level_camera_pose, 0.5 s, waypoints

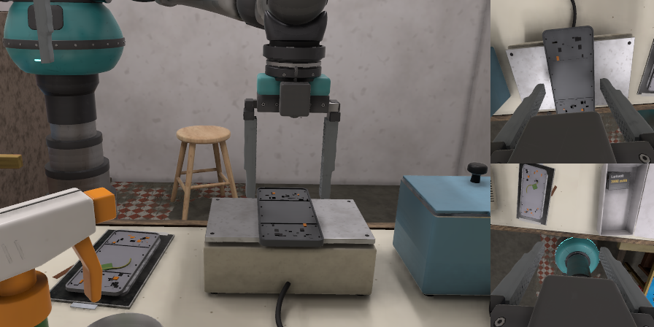R -298 54 593, 0 100 0, -100 0 -1, 80. L 55 207 525, 0 100 0, -100 0 1, 80. Camera 323, 0 32 95, 100 -1 0
R426514398500600500400500499080 L514552381500600500400500501080

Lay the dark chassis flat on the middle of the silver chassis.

L514558381
